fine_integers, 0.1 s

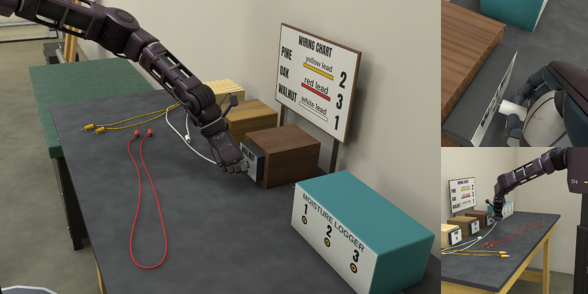R 107 -721 36, 35 -29 -89, -87 -46 -20, 2, tips 13 29 89, 16 48 91, 6 38 53, -9 36 47, -18 35 42. Base. Camera -826 -739 586, 88 7 -46, 8 -100 2
10678,-72094,3567,25385,-16011,7188,167,1255,2854,8920,1553,4809,9090,560,3753,5297,-893,3618,4658,-1847,3534,4237,0,0,0

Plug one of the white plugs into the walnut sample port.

11234,-72533,3515,25422,-15966,7208,26,1653,4654,7879,1940,2982,7801,560,3703,5363,-911,3638,4630,-1812,3531,4236,6,-7,5
